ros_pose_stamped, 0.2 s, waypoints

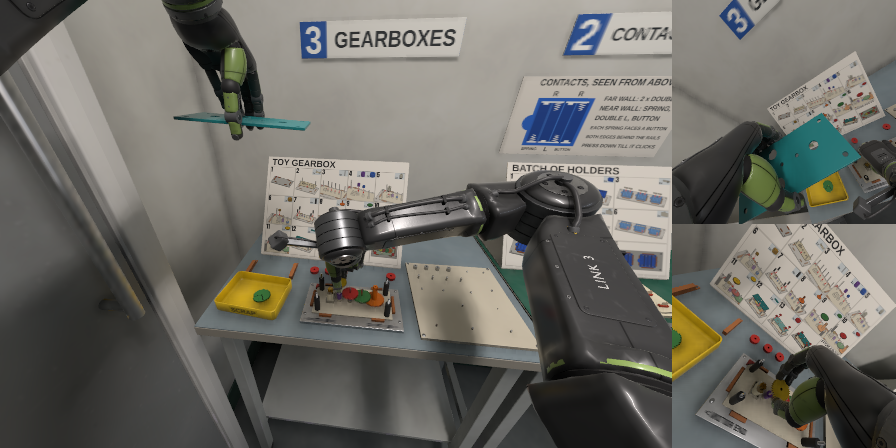R 470 -219 66, 2 -4 -100, 85 -52 4, 23, tips 15 29 124, 24 67 125, 6 67 125, -10 43 56, -22 42 51. L 525 -85 394, -1 0 -100, -90 43 1, 75, tips 15 -3 125, 21 -94 126, 4 -93 125, -12 -93 122, -27 -96 106. Base. Camera 104 -40 446, 79 -37 -50, -42 -91 0
right_pose: {position: {x: 0.4701, y: -0.2190, z: 0.0663}, orientation: {x: 0.873, y: 0.487, z: -0.001, w: 0.023}}
right_gripper: {position: 0.0232}
right_thumb: {thumb_x: 0.0146, thumb_y: 0.0288, thumb_z: 0.1237}
right_index: {index_x: 0.0240, index_y: 0.0668, index_z: 0.1252}
right_middle: {middle_x: 0.0062, middle_y: 0.0672, middle_z: 0.1254}
right_ring: {ring_x: -0.0100, ring_y: 0.0434, ring_z: 0.0556}
right_little: {little_x: -0.0218, little_y: 0.0417, little_z: 0.0512}
left_pose: {position: {x: 0.5247, y: -0.0852, z: 0.3941}, orientation: {x: 0.535, y: -0.845, z: -0.002, w: 0.003}}
left_gripper: {position: 0.0755}
left_thumb: {thumb_x: 0.0149, thumb_y: -0.0031, thumb_z: 0.1249}
left_index: {index_x: 0.0213, index_y: -0.0944, index_z: 0.1258}
left_middle: {middle_x: 0.0041, middle_y: -0.0928, middle_z: 0.1254}
left_ring: {ring_x: -0.0124, ring_y: -0.0928, ring_z: 0.1218}
left_little: {little_x: -0.0270, little_y: -0.0965, little_z: 0.1063}
base: {forward: 0.0000, left: 0.0000, turn_left: 0.000}

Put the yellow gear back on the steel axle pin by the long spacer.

right_pose: {position: {x: 0.4704, y: -0.2194, z: 0.0654}, orientation: {x: 0.873, y: 0.487, z: 0.000, w: 0.023}}
right_gripper: {position: 0.0088}
right_thumb: {thumb_x: 0.0158, thumb_y: 0.0475, thumb_z: 0.1178}
right_index: {index_x: 0.0225, index_y: 0.0570, index_z: 0.1226}
right_middle: {middle_x: 0.0058, middle_y: 0.0569, middle_z: 0.1209}
right_ring: {ring_x: -0.0102, ring_y: 0.0437, ring_z: 0.0553}
right_little: {little_x: -0.0214, little_y: 0.0417, little_z: 0.0512}
left_pose: {position: {x: 0.5246, y: -0.0850, z: 0.3943}, orientation: {x: 0.535, y: -0.845, z: -0.002, w: 0.004}}
left_gripper: {position: 0.0605}
left_thumb: {thumb_x: 0.0154, thumb_y: -0.0156, thumb_z: 0.1252}
left_index: {index_x: 0.0209, index_y: -0.0847, index_z: 0.1275}
left_middle: {middle_x: 0.0040, middle_y: -0.0931, middle_z: 0.1254}
left_ring: {ring_x: -0.0124, ring_y: -0.0909, ring_z: 0.1221}
left_little: {little_x: -0.0272, little_y: -0.0976, little_z: 0.1063}
base: {forward: 0.0001, left: 0.0000, turn_left: 0.000}
